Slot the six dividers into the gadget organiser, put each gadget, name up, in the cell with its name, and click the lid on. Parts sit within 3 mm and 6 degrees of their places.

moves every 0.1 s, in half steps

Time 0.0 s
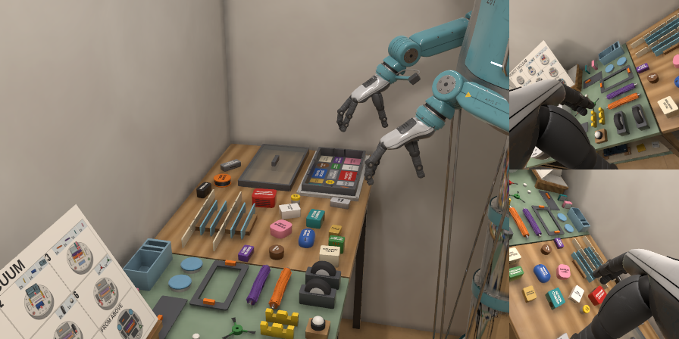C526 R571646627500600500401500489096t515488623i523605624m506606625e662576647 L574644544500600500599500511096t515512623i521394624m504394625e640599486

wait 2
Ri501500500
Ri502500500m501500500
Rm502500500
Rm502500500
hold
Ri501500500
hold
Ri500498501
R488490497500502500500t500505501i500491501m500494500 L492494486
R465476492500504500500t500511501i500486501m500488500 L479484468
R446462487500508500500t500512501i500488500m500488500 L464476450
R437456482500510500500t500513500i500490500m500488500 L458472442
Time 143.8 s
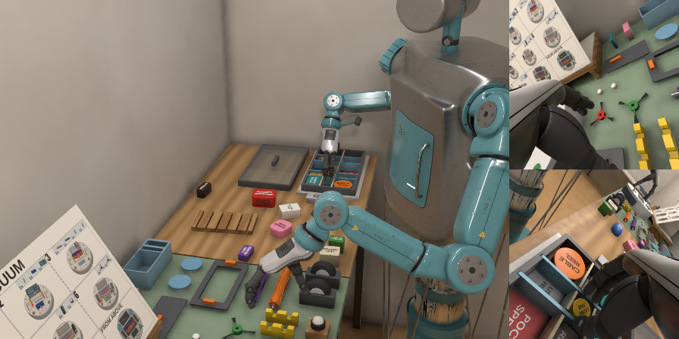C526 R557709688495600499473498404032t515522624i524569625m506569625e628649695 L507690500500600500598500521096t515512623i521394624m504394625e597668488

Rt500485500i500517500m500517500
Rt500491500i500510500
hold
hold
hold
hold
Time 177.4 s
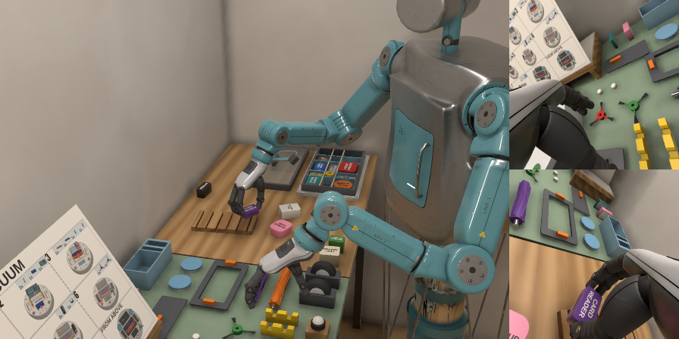C526 R491701616500600500417499445046t515515625i524577626m507577625e566666675 L507690500500600500598500521096t515512623i521394624m504394625e597668488

R521500609500554500500
R524502607502554499500
R528502606502556499500
R533502606502556499500
R537502606501556497500
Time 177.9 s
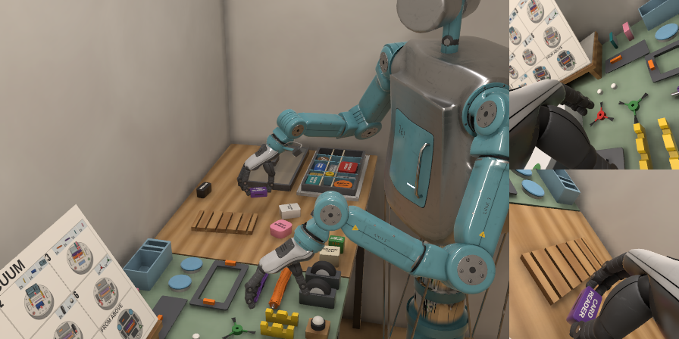C526 R498701645499600500400499492046t515515625i524577626m507577625e584666685 L507690500500600500598500521096t515512623i521394624m504394625e597668488

R541502605500556500500
R544502601500556500500
R547502599502556499500
R551502598501556497500
R556502595501556497500
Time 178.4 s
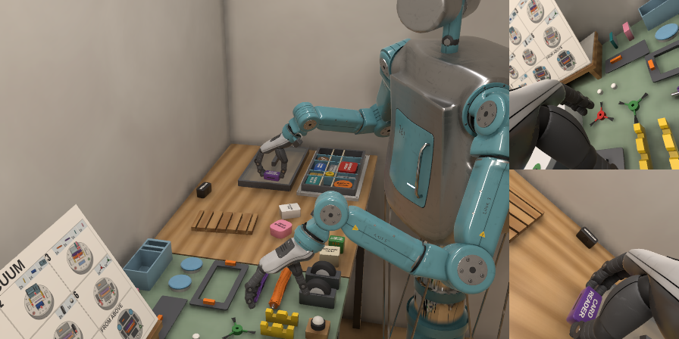C526 R509701669499600500407499537046t515515625i524577626m507577625e601666687 L507690500500600500598500521096t515512623i521394624m504394625e597668488

R562502593502556499500
R565502591502556499500
R569504589499556498500
R572504586499556498500
R575504583501556497500
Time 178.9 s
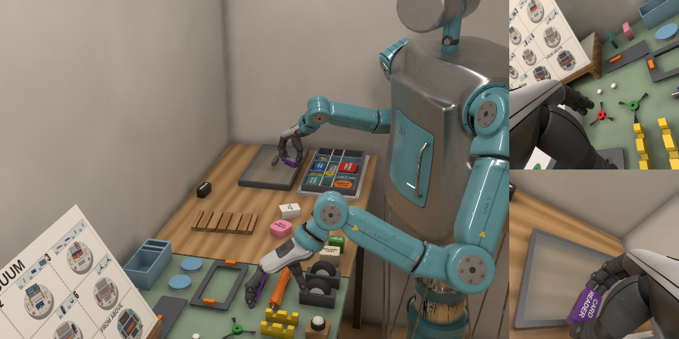C526 R526701694499600500437500578046t515515625i524577626m507577625e615666683 L507690500500600500598500521096t515512623i521394624m504394625e597668488

R577504579501556497500
R580504576499556498500e530502480
R584504574499558498500e527500481
R585502571501556497500t499511498m500495499e522502481
R586504569501556497500e518504481
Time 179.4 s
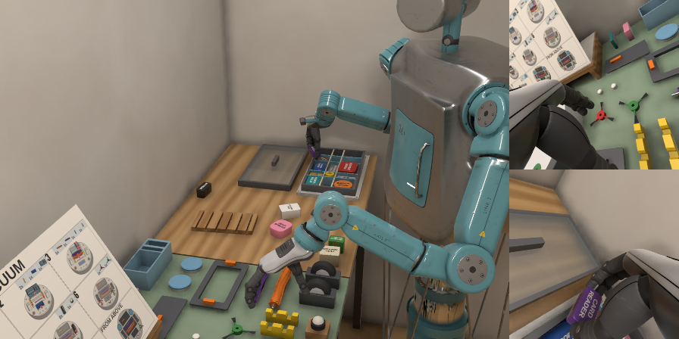C526 R549701716499600500489500599046t515515624i524577626m507577625e623667677 L507690500500600500598500521096t515512623i521394624m504394625e597668488

R585504567499554498500e515504484
R576504556500548500500e510502489
R564506544500538500500
R548512533501522497500
R533518525501510497500t502511499
